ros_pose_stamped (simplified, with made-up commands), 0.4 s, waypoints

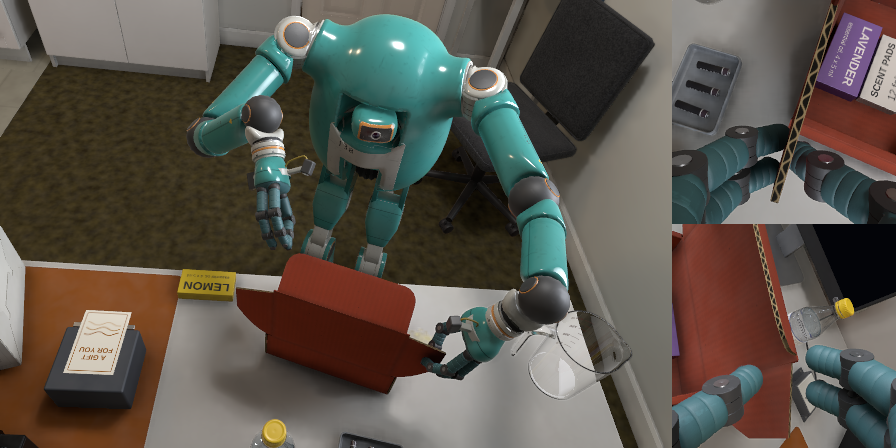R 605 -47 295, 73 48 -49, 62 -18 76, 25, tips 0 -21 146, 12 21 146, -12 20 146. L 671 268 187, 18 -46 -87, -93 -36 0, 0, tips 0 9 144, 12 -4 145, -12 -9 146. Base. Camera 1122 129 991, -64 -11 -76, -30 95 12
right_pose: {position: {x: 0.6045, y: -0.0467, z: 0.2947}, orientation: {x: 0.589, y: 0.630, z: 0.492, w: 0.119}}
right_gripper: {position: 0.0248}
right_thumb: {thumb_x: 0.0000, thumb_y: -0.0214, thumb_z: 0.1459}
right_index: {index_x: 0.0115, index_y: 0.0207, index_z: 0.1463}
right_middle: {middle_x: -0.0115, middle_y: 0.0204, middle_z: 0.1463}
left_pose: {position: {x: 0.6706, y: 0.2684, z: 0.1872}, orientation: {x: 0.798, y: -0.545, z: 0.213, w: 0.146}}
left_gripper: {position: 0.0000}
left_thumb: {thumb_x: 0.0000, thumb_y: 0.0088, thumb_z: 0.1444}
left_index: {index_x: 0.0115, index_y: -0.0040, index_z: 0.1446}
left_middle: {middle_x: -0.0115, middle_y: -0.0086, middle_z: 0.1459}
base: {forward: 0.0000, left: 0.0000, turn_left: 0.000}

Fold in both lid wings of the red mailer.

right_pose: {position: {x: 0.6302, y: -0.0693, z: 0.2876}, orientation: {x: 0.664, y: 0.605, z: 0.438, w: 0.003}}
right_gripper: {position: 0.0249}
right_thumb: {thumb_x: 0.0000, thumb_y: -0.0215, thumb_z: 0.1459}
right_index: {index_x: 0.0115, index_y: 0.0204, index_z: 0.1469}
right_middle: {middle_x: -0.0115, middle_y: 0.0202, middle_z: 0.1462}
left_pose: {position: {x: 0.6705, y: 0.2681, z: 0.1872}, orientation: {x: 0.798, y: -0.544, z: 0.213, w: 0.146}}
left_thumb: {thumb_x: 0.0000, thumb_y: -0.0112, thumb_z: 0.1334}
left_index: {index_x: 0.0115, index_y: 0.0067, index_z: 0.1393}
left_middle: {middle_x: -0.0115, middle_y: 0.0108, middle_z: 0.1361}
base: {forward: 0.0002, left: -0.0001, turn_left: 0.000}
